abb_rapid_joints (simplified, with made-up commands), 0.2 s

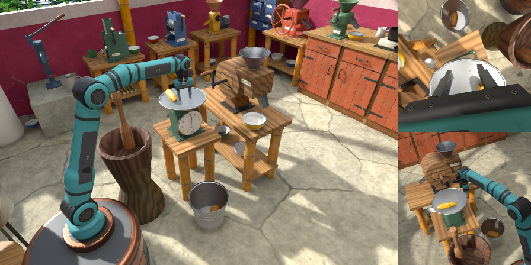R joints 15 19 80 0 80 -61, 823 -208 914, 1 -1 -100, -72 69 -1, 57. Camera -388 -944 1705, 70 38 -60, 44 -89 -4
MoveAbsJ [15.2,19.0,80.5,-0.4,79.7,-61.1], v10, fine, tool0;
g_MoveTo 57.1;

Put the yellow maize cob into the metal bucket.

MoveAbsJ [10.3,21.6,76.4,0.0,81.7,-58.3], v300, fine, tool0;
